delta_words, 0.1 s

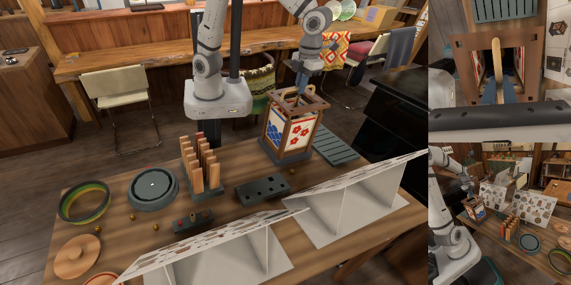R 309 381 715, 1 100 -1, 32 -1 -95, 11. Base. Camera 693, -1 67 74, 100 2 0

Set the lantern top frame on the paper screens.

R right 1 down 13 away 3 tipaway 0 close 11 B500500500
